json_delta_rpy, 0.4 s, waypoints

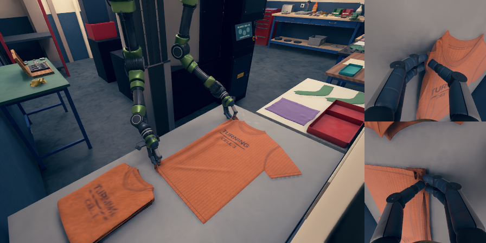R 384 -325 26, 44 -8 -89, -90 -4 -44, 0, tips 0 -8 145, 12 5 146, -12 5 146. L 384 285 26, 44 0 -90, 90 0 44, 0, tips 0 13 145, 12 -3 145, -12 -5 146. Base. Camera 1000 -645 762, -64 51 -58, 64 77 -3

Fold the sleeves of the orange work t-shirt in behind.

{"right": {"position": {"x": -5.1, "y": 0.9, "z": 1.3}, "rotation": {"roll": 0.0, "pitch": 1.2, "yaw": -0.8}, "grip": 0.35, "thumb": {"thumb_x": 0.0, "thumb_y": -28.2, "thumb_z": 0.8}, "index": {"index_x": 0.0, "index_y": 28.6, "index_z": 0.9}, "middle": {"middle_x": 0.0, "middle_y": 28.6, "middle_z": 0.9}}, "left": {"position": {"x": -2.7, "y": 0.3, "z": 2.7}, "rotation": {"roll": 0.2, "pitch": 0.5, "yaw": -0.5}, "grip": 0.35, "thumb": {"thumb_x": 0.0, "thumb_y": 23.2, "thumb_z": 0.9}, "index": {"index_x": 0.0, "index_y": -30.4, "index_z": 1.0}, "middle": {"middle_x": 0.0, "middle_y": -28.2, "middle_z": 0.9}}, "base": {"forward": 0.0, "left": -0.1, "turn_left": 0.0}}
